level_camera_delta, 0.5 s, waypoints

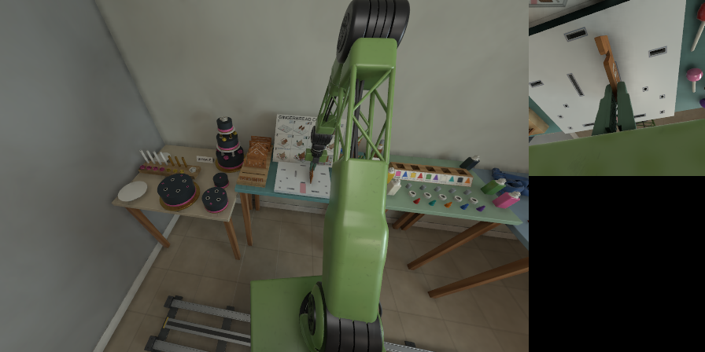R 279 719 753, 0 100 0, 99 0 -16, 5. Base. Camera 1633, 0 71 70, 100 0 0

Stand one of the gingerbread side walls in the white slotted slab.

R500500500500500500512
